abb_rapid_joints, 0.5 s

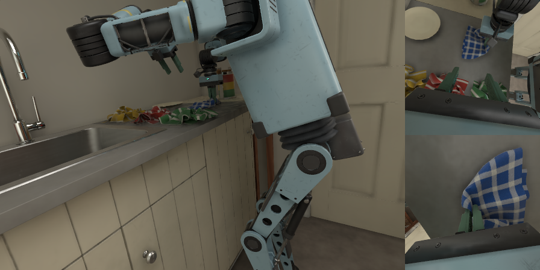R joints -55 137 63 133 87 -70 3, 336 -170 944, -1 1 -100, 100 -8 -1, 4. L joints 102 34 -68 114 100 -75 -14, 409 15 1105, -4 -57 -82, -100 7 -1, 60. Torso joints 463. Base. Camera -163 771 1064, 51 -82 -26, -86 -50 -12
T_ROB_R: MoveAbsJ [-55.0,137.2,62.5,133.4,87.4,-69.7,2.9], vmax, fine, tool0;
T_ROB_R: g_MoveTo 4.3;
T_ROB_L: MoveAbsJ [101.9,33.7,-67.7,114.2,100.0,-74.9,-14.2], vmax, fine, tool0;
T_ROB_L: g_MoveTo 60.4;
Set_torso [462.7];
Set_base [0.0,0.0,0.0];

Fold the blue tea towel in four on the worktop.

T_ROB_R: MoveAbsJ [-53.6,138.4,59.2,136.1,85.3,-67.2,6.5], vmax, fine, tool0;
T_ROB_R: g_MoveTo 6.3;
T_ROB_L: MoveAbsJ [102.0,33.8,-67.6,114.3,100.0,-75.0,-14.1], vmax, fine, tool0;
Set_base [0.1,0.0,0.0];
